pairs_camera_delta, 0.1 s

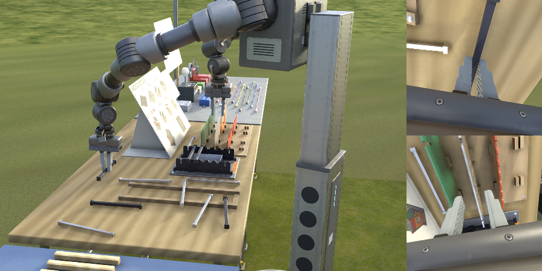R 64 -99 2139, 0 95 31, 99 5 -15, 32. L -353 119 1793, -2 95 30, -99 -6 14, 9. Base. Camera 708, 1 -95 -31

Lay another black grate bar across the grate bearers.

R: position x=+1 y=+0 z=+0 rotation rx=+0.1 ry=+0.1 rz=+0.1 | L: position x=+48 y=-22 z=+12 rotation rx=+0.1 ry=+0.1 rz=-0.2 grip=-9
